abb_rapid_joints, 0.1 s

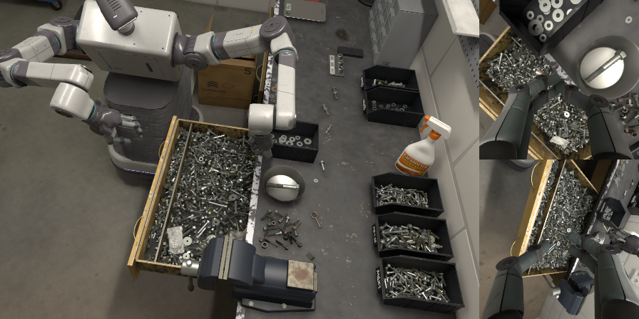R joints 133 9 -74 75 126 -86 -44, 627 146 346, -27 51 -82, -38 72 57, 27, tips 0 -23 145, 12 21 146, -12 22 146. L joints 18 121 4 85 -66 100 43, 540 552 252, -23 10 -97, 69 72 -9, 0, tips 0 4 142, 12 -7 146, -12 -6 147. Torso joints 38. Camera 1351 499 1297, -59 -1 -81, -12 99 8
T_ROB_R: MoveAbsJ [132.9,8.6,-74.2,74.8,126.4,-86.2,-43.5], vmax, fine, tool0;
T_ROB_R: g_MoveTo 26.9;
T_ROB_R: Set_thumb [0.0,-22.8,145.2];
T_ROB_R: Set_index [11.5,20.9,146.2];
T_ROB_R: Set_middle [-11.5,21.5,146.3];
T_ROB_L: MoveAbsJ [18.1,120.9,3.9,84.9,-65.7,100.4,42.7], vmax, fine, tool0;
T_ROB_L: g_MoveTo 0.0;
T_ROB_L: Set_thumb [0.0,3.5,142.2];
T_ROB_L: Set_index [11.5,-6.6,145.8];
T_ROB_L: Set_middle [-11.5,-5.5,146.5];
Set_torso [37.9];

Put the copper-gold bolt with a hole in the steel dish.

T_ROB_R: MoveAbsJ [133.0,8.6,-74.1,74.9,126.5,-86.2,-43.5], vmax, fine, tool0;
T_ROB_R: g_MoveTo 27.0;
T_ROB_R: Set_thumb [0.0,-22.8,145.0];
T_ROB_R: Set_index [11.5,21.2,146.3];
T_ROB_R: Set_middle [-11.5,21.0,146.3];
T_ROB_L: MoveAbsJ [12.2,122.1,6.6,74.3,-61.0,100.1,43.7], vmax, fine, tool0;
T_ROB_L: Set_thumb [0.0,-9.7,134.8];
T_ROB_L: Set_index [11.5,6.5,138.7];
T_ROB_L: Set_middle [-11.5,8.7,139.3];
